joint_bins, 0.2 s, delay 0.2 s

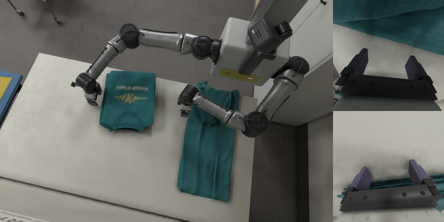R joints 66 91 -77 69 94 -80 -121, 353 -757 22, 0 0 -100, -99 -17 0, 92. L joints 89 -21 -95 89 90 -86 26, 295 -242 46, 0 1 -100, 100 10 0, 93. Torso joints 173. Base. Camera 733 -280 1138, -33 -5 -94, -25 97 3

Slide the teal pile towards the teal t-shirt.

128 128 128 128 128 128 128 250 128 128 128 128 128 128 128 252 128 128 128 128
